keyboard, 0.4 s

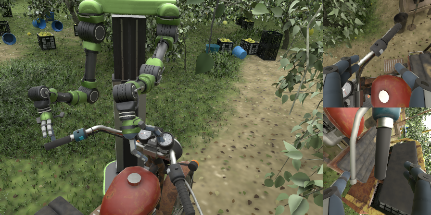R -484 708 898, 40 51 -76, 11 -85 -51, 122, tips 0 -71 145, 12 67 147, -12 68 147. L -1 577 708, 68 72 -14, -58 41 -71, 80, tips 0 49 146, 12 -48 147, -12 -48 147. Camera 1818, 3 49 87, 100 -6 0

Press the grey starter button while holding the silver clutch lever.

R> d2 f3 w1 x1 L> d2 f1 s1
